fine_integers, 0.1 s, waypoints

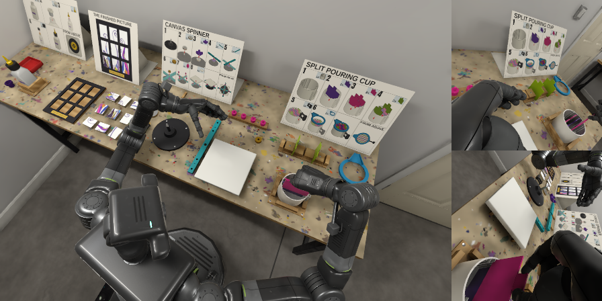R 544 -284 169, 37 12 -92, -18 98 5, 12, tips 15 26 124, 15 62 125, 6 45 63, -10 43 56, -22 41 51. L 527 66 264, -18 -87 -46, -98 13 13, 96, tips 15 12 123, 21 -106 124, 4 -106 125, -13 -107 122, -28 -104 102. Camera 194 -228 899, 38 28 -88, 56 -83 -2
54407,-28383,16868,-2386,27426,1186,1232,1515,2630,12417,1525,6218,12548,647,4505,6289,-1042,4264,5613,-2173,4130,5098,52720,6556,26364,14692,-15567,7408,9600,1500,1195,12310,2112,-10563,12425,397,-10616,12531,-1257,-10692,12153,-2815,-10436,10223

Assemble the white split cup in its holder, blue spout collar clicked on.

54343,-28401,15081,-2345,27424,1351,0,1573,3824,12121,1712,5154,12239,644,4507,6281,-973,4211,5566,-2098,4048,5165,52694,6623,26359,14689,-15565,7421,9600,1501,1194,12310,2112,-10562,12425,397,-10616,12531,-1257,-10691,12153,-2815,-10435,10223
